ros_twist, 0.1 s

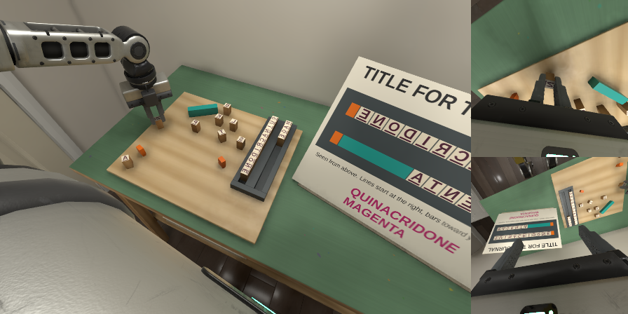R 402 28 463, 0 0 -100, 0 100 0, 110. L 387 475 49, -1 0 -100, 85 -53 -1, 17. Base. Head 32 53. Camera 103 39 496, 51 31 -80, 52 -85 0

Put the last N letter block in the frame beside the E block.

right_twist: {linear: {x: 0.000, y: 0.000, z: 0.000}, angular: {x: 0.00, y: 0.00, z: 0.00}}
right_gripper: {position: 0.110}
left_twist: {linear: {x: 0.000, y: 0.000, z: 0.123}, angular: {x: 0.00, y: 0.00, z: 0.00}}
left_gripper: {position: 0.010}
cmd_vel: {linear: {x: 0.000, y: 0.000}, angular: {z: 0.00}}
head: {pan: 0.00, tilt: 0.00}
